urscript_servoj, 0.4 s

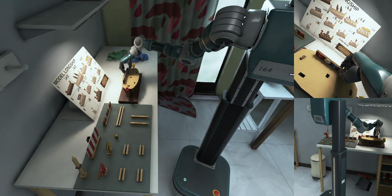R joints -45 20 95 67 67 -63 -36, -133 -703 113, 6 4 -100, 45 -89 -1, 1, tips 17 42 123, 22 59 124, 5 57 121, -12 67 121, -28 69 109. Torso joints 796. Base. Camera 653 -196 695, -68 -30 -67, -41 91 1
servoj([-0.7815, 0.3562, 1.6611, 1.1698, 1.1703, -1.0948, -0.6304])
rq_move(253)
set_thumb([0.017, 0.042, 0.123])
set_index([0.022, 0.059, 0.124])
set_middle([0.005, 0.057, 0.121])
set_ring([-0.012, 0.067, 0.121])
set_little([-0.028, 0.069, 0.109])
set_torso([0.796])
set_base([0.000, 0.000, 0.0000])

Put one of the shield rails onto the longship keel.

servoj([-0.7791, 0.3572, 1.6588, 1.1666, 1.1695, -1.0920, -0.6325])
rq_move(255)
set_thumb([0.018, 0.058, 0.116])
set_index([0.021, 0.050, 0.120])
set_middle([0.004, 0.051, 0.119])
set_little([-0.028, 0.069, 0.110])
set_base([0.000, 0.000, 0.0005])
